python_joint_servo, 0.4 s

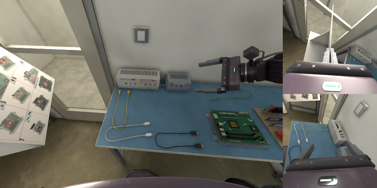R joints 96 99 -79 123 -47 31 -129, 465 -258 309, 48 70 -53, 87 -29 40, 110. L joints 88 110 -54 101 -71 14 -67, 439 572 377, 77 -3 -63, 25 -91 34, 3. Torso joints 737. Base. Head -2 49. Camera 133 0 595, 66 -3 -75, -4 -100 0
right.servo_j([1.675, 1.727, -1.386, 2.150, -0.820, 0.548, -2.254])
right.gripper.move(0.110)
left.servo_j([1.529, 1.926, -0.947, 1.767, -1.247, 0.251, -1.162])
left.gripper.move(0.003)
torso.move(0.737)
base.move(0.000, 0.000, 0.000)
head.move(-0.040, 0.850)

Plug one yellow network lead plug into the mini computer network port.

right.servo_j([1.673, 1.730, -1.388, 2.144, -0.818, 0.553, -2.260])
left.servo_j([1.532, 1.925, -0.944, 1.775, -1.248, 0.248, -1.154])
left.gripper.move(0.000)
base.move(-0.001, 0.023, 0.138)
